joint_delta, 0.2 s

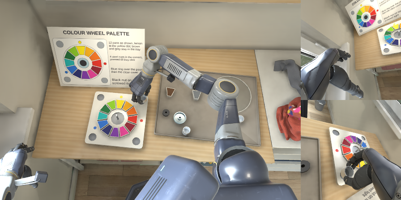R joints 20 73 -81 49 108 -87 -92, 532 -80 830, -2 -1 -100, -45 89 0, 26, tips 15 24 124, 24 65 126, 6 65 125, -10 43 56, -22 42 51. L joints -91 -66 145 128 83 -113 19, 316 354 1051, 0 0 -100, -100 0 0, 96, tips 15 12 123, 21 -106 124, 4 -106 125, -13 -107 122, -28 -104 102. Torso joints 527. Base. Camera 70 39 1847, 39 -13 -91, -33 -95 0

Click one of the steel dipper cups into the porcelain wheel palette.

R477490500467495513481485t501516496i499492498m501492497r500500500l500500500 L500501500500500500500500 B500500500
